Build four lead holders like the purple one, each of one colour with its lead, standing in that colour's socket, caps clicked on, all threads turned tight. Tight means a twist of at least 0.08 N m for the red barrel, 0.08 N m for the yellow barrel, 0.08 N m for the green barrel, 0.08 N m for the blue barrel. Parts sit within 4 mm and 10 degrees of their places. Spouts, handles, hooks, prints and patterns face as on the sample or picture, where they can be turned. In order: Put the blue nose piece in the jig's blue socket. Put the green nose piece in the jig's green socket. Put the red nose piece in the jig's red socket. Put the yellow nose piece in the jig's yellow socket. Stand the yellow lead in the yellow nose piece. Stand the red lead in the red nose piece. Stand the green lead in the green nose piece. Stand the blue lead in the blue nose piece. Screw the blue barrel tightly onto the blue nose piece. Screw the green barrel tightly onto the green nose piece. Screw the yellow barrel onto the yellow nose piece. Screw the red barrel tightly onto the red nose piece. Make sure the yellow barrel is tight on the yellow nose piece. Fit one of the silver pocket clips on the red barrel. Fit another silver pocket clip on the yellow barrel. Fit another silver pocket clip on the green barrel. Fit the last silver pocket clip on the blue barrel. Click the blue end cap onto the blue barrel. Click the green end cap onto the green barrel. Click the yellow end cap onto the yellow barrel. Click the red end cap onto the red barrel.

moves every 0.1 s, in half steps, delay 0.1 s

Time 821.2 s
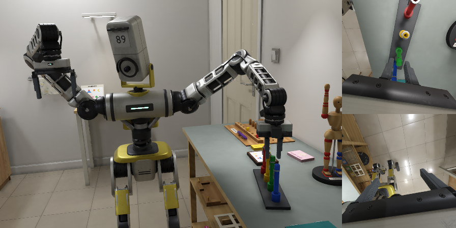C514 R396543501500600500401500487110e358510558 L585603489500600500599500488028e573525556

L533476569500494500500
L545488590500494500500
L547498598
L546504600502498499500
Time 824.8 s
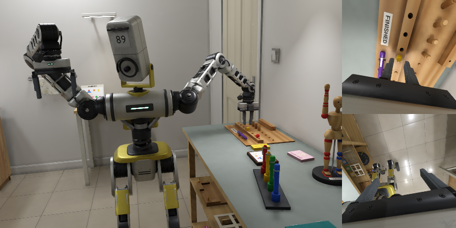C514 R396543501500600500401500487110e358510558 L606623657500600500599500513028e555528624

hold
hold
L502520499
L503538497499498498500
L503540497
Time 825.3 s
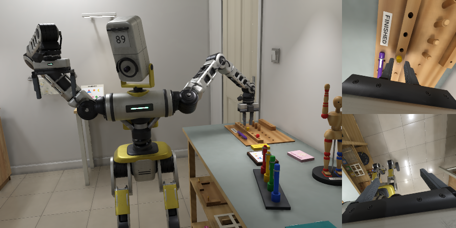C514 R396543501500600500401500487110e358510558 L606626657500600500599500513028e556529625

L500530500
L500516500
hold
hold
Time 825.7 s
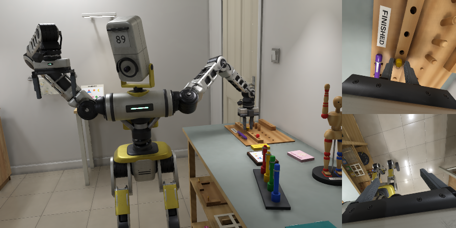C514 R396543501500600500401500487110e358510558 L606631656500600500599500514028e557532626

L500500500500500500472
hold
hold
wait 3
L505484491
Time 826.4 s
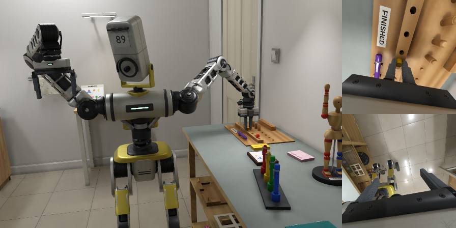C514 R396543501500600500401500487110e358510558 L606631656500600500599500514016e557533626

L511470476500498500500
L527470447500496500500
L542480422500496500500
L550488410501496502500
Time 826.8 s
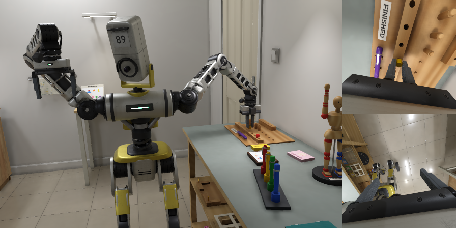C514 R396543501500600500401500487110e358510558 L609626651501600500599499515016e558529622

L550492407500496500500
L551496404499496498500
L549498403500496500500
L547502402500496500500
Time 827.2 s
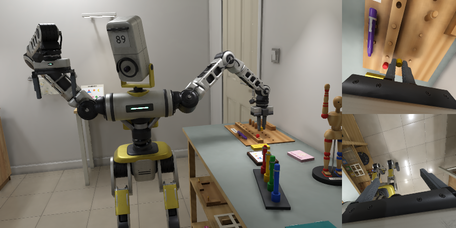C514 R396543501500600500401500487110e358510558 L620624630500600500598499518016e566526611

L544506402499496498500e534506446
L541510402499494498500
L536512398500494500500
L520504395498494501500
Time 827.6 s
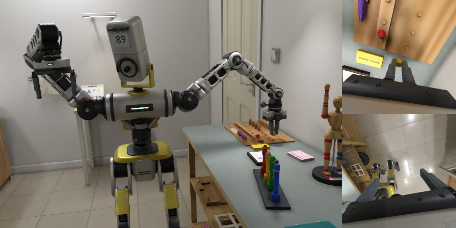C514 R396543501500600500401500487110e358510558 L630626609500600501598499522016e573527599

L502494395497494500500
L483486397499494498500
L472480399500494500500
L466474401500494500500
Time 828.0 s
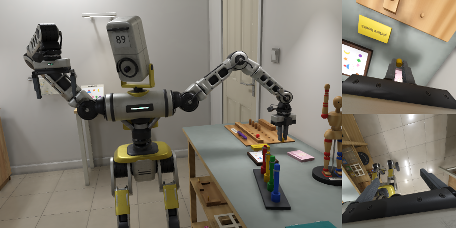C514 R396543501500600500401500487110e358510558 L631625586500600500596500526016e575525589

L460470404
L457468406498496501500e471462449
L454468409498496501500
L449468410500496500500
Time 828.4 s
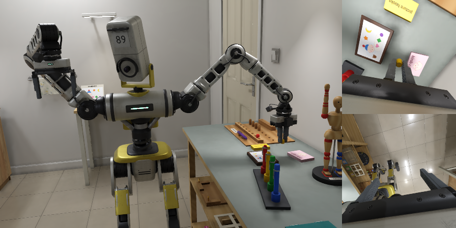C514 R396543501500600500401500487110e358510558 L622619565500600500595500530016e569517578

L448466411e467472475
L449464413498498501500e475478497
L449464413498496501500e481484505
L449464413e485490504
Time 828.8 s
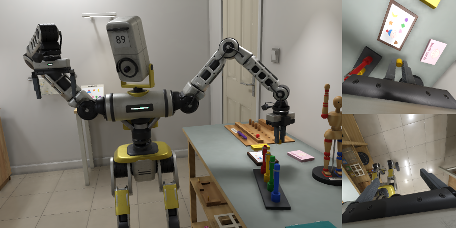C514 R396543501500600500401500487110e358510558 L611612545500600500595500532016e562510572

L446466412e493496504
L446468412498496501500e500500500
L446470412498494501500e508504494
L447474414500494500500e514510489
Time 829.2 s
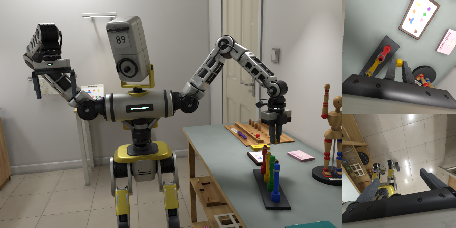C514 R396543501500600500401500487110e358510558 L599604526500600500594500534016e560509572

L452478420500494500500e519516485
L462488438e519518485
L474496456498496501500e517516489
L485504476e513514494
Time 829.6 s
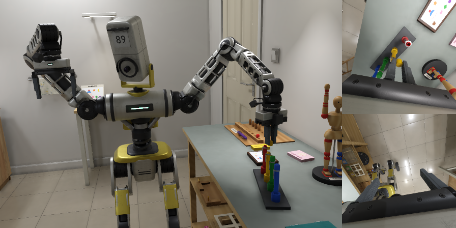C514 R396543501500600500401500487110e358510558 L589599510500600501593499537016e563511568

L493506488e512510498
L496506495500498500500e507506499
hold
hold
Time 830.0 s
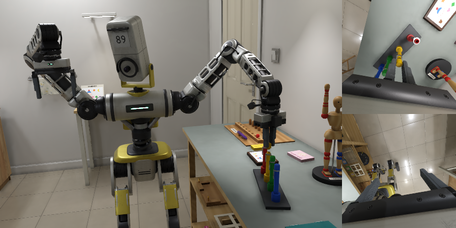C514 R396543501500600500401500487110e358510558 L587600506500600500592500539016e566514567

hold
hold
L501512502e511510504
L503524503e522520508
L501526502e524522507
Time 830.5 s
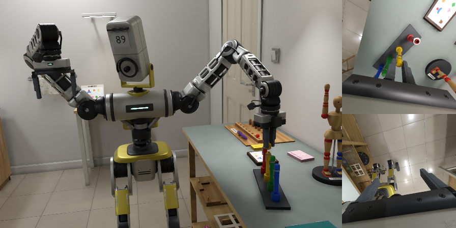C514 R396543501500600500401500487110e358510558 L587601506500600500592500539016e567515568

L500522500e518518503
L500522500e514516501
L500520500e514516501
L501520502
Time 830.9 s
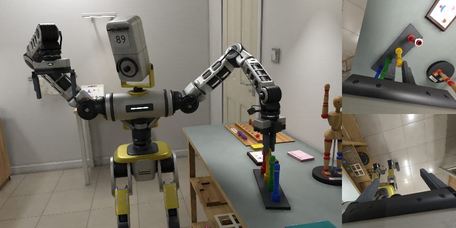C514 R396543501500600500401500487110e358510558 L587606506500600500592500539016e571519569

hold
hold
hold
L500508503
L500502503501500502511
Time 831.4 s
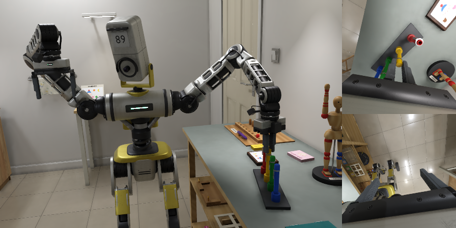C514 R396543502500600500401500487110e358510558 L587606506501600499592500539016e572519569

L501500502
hold
hold
hold
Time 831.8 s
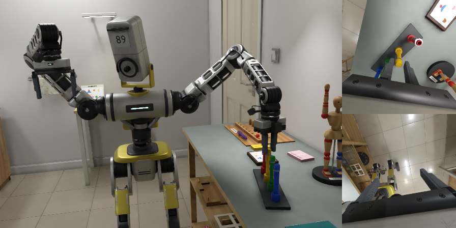C514 R396543501500600500401500487110e358510558 L587606506500600500592500539027e572519569

hold
L501480502
L504464507e502500522
L523472531e512512547
L543492558
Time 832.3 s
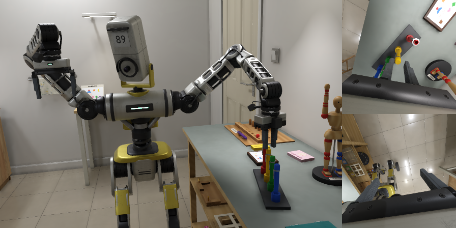C514 R396543501500600500401500487110e358510558 L588601507500600500592500539027e572519572

L556504578
L560510585
L562514589
L565516589
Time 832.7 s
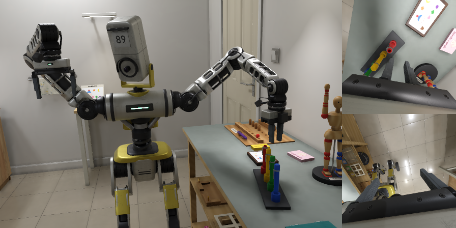C514 R396543501500600500401500487110e358510558 L600602524500600500592500539027e574522585

L562516589
L561518590
L561522590
L556526591
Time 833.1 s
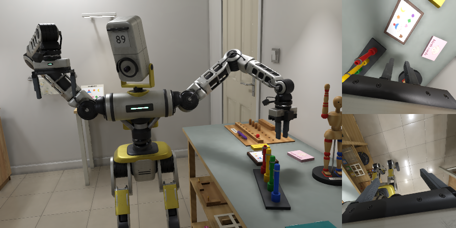C514 R396543501500600500401500487110e358510558 L614606544500600499592500539027e573525596

L546534591
L535540590502502499500
L515540594
L494534600
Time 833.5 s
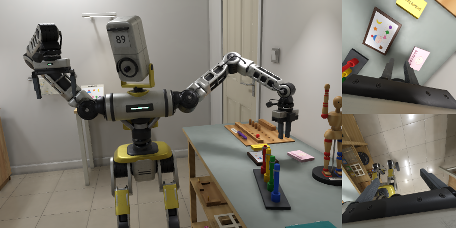C514 R396543501500600500401500487110e358510558 L623614564500600500592500538027e572529604

L483524605
L478514606
L478506606e456488541
L475502606e456488538
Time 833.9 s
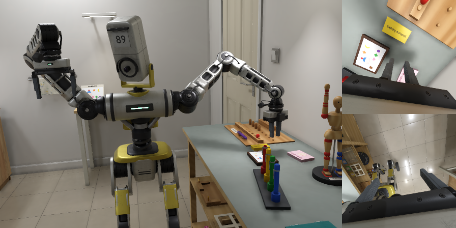C514 R396543501500600500401500487110e358510558 L619619587500600500592500538027e565528614

L475502606
L475504606e460496536
L476510603e478476495
L478512593e496466470
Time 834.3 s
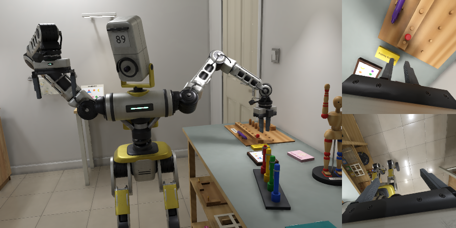C514 R396543501500600500401500487110e358510558 L614620610500600500592500538027e555526623

L486516571e503486482
L491520543
L497516518
hold
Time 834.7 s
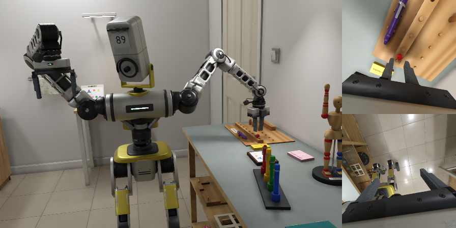C514 R396543501500600500401500487110e358510558 L611623623500600500592500538027e555523620

L500500500
hold
hold
L500518500
L500534500
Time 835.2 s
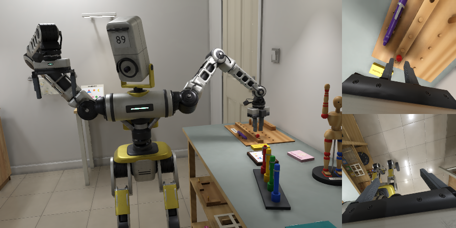C514 R396543501500600500401500487110e358510558 L611624623500600500592499538027e555523620

L502536499
L500528500
L499516498
hold
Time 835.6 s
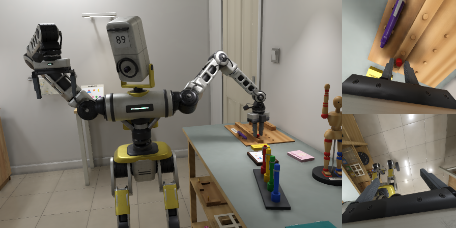C514 R396543501500600500401500487110e358510558 L611631623500600500592500538027e558527621

hold
L500500500500500500472
hold
hold
hold
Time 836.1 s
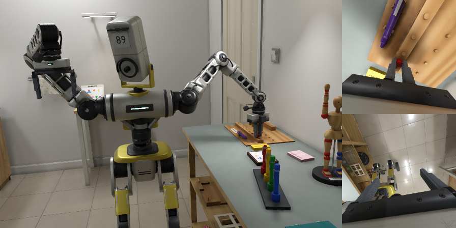C514 R396543501500600500401500487110e358510558 L611631623500600500592500538016e558527621

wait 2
L506484492
L515470480
L533470455
L551478433
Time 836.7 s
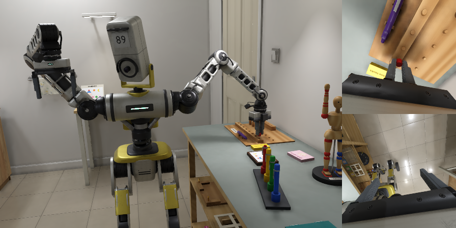C514 R396543501500600500401500487110e358510558 L613627620500600500592500538016e558526620

L559486418
L557490415
L538492420
L513492427
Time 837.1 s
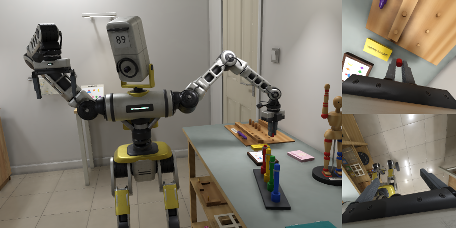C514 R396543501500600500401500487110e358510558 L625624602500600500592500538016e566526611

L486486429
L466476424
L456468417498500501500
L453466412
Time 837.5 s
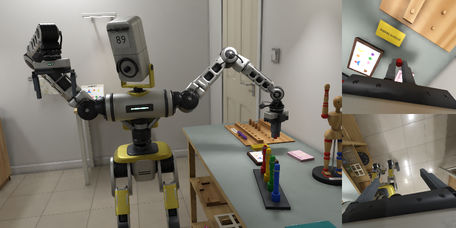C514 R396543501500600500401500487110e358510558 L621620586500600500592499538016e567522604

L452466410
L453466412
L453466412
L455466410e488482482
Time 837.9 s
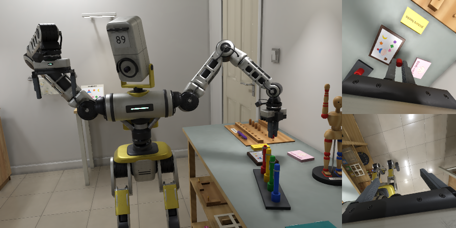C514 R396543501500600500401500487110e358510558 L611612567500600500592500539016e562514596

L455464410e497498503
L455464410e508508509
L455468410e518518506
L455470410e528524500
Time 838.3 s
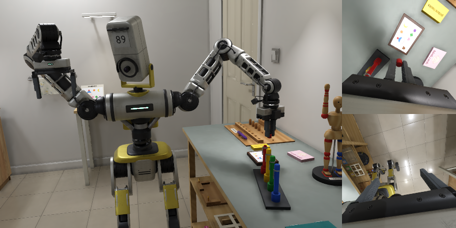C514 R396543501500600500401500487110e358510558 L601605547500600500592500538016e561512594

L456472412e537532495
L458476418e540536485
L468486436e529526479
L479494455
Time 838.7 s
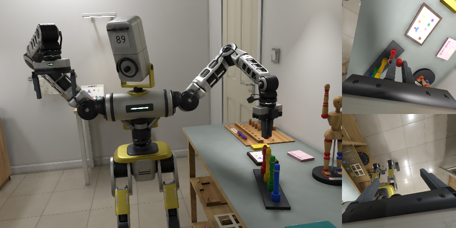C514 R396543501500600500401500487110e358510558 L592599529500600500592500538016e568518593

L488502473
L493508488
hold
L499502498
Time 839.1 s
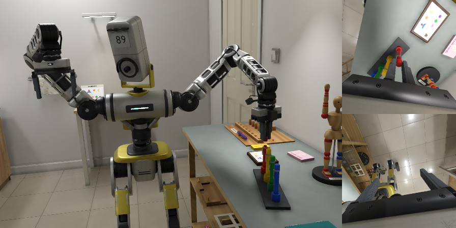C514 R396543501500600500401500487110e358510558 L589600524500600500592500539016e570520589

hold
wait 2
L502512499
L500526497502498499500
L500530500
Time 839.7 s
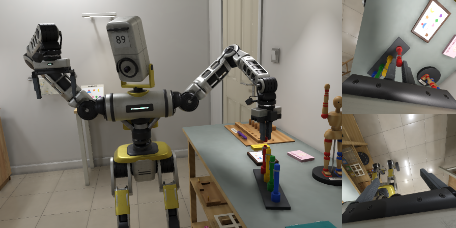C514 R396543501500600500401500487110e358510558 L589601523500600500592500538016e571520589

L500524500500500500500
L500522500
L500522500
hold
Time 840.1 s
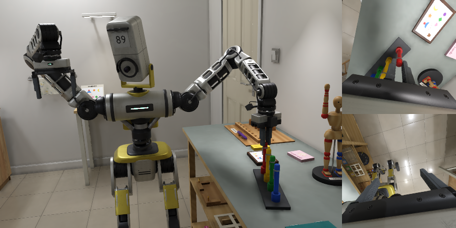C514 R396543501500600500401500487110e358510558 L589605523500600500592500539016e572521587

hold
hold
L500510503
L500502503501500502512
L500500500
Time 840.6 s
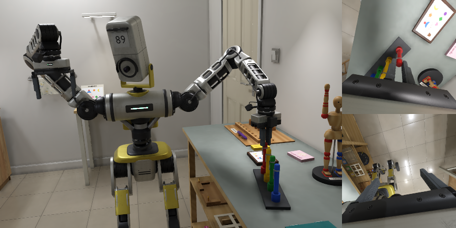C514 R396543501500600500401500487110e358510558 L589606523500600500592500539016e572521587

L500498500
hold
hold
hold
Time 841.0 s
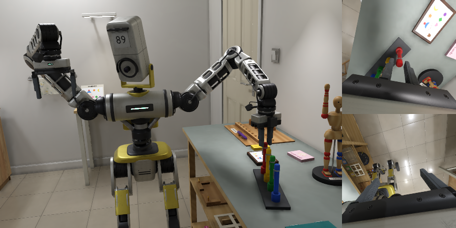C514 R396543501500600500401500487110e358510558 L589606523500600500592500539028e572521587

L500480500
L498458501500500500509
L483442511
L465438524500500500507e482496548
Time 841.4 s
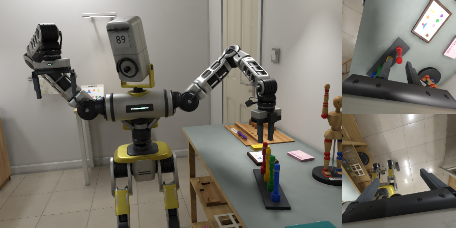C514 R396543501500600500401500487110e358510558 L589600524500600500592500539037e571520588

L444450538e495518569
L431468549500500500507e497530575
L427480552e493532570
L428484551501500502504e494536562
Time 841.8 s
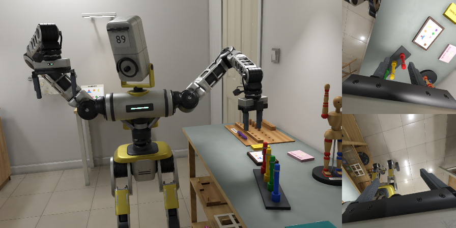C514 R396543501500600500401500487110e358510558 L576590533500600500592500539051e568522601

L442488543e493526545
L459492529e496520529
L479496515e500512513
Le503506503
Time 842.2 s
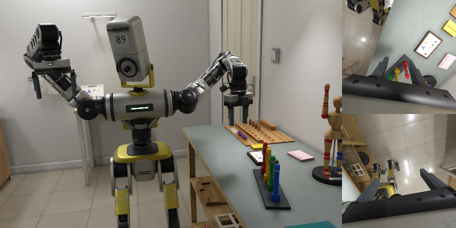C514 R396543501500600500401500487110e358510558 L565588540500600500592500539055e567528612

hold
hold
hold
hold
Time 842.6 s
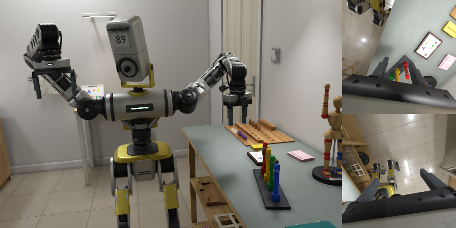C514 R396543501500600500401500487110e358510558 L565588541500600500592500539055e567529613

hold
hold
hold
hold
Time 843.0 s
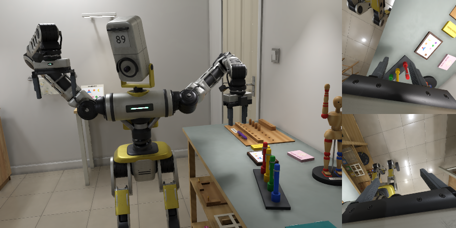C514 R396543501500600500401500487110e358510558 L565588541500600500592500539055e567529613

done
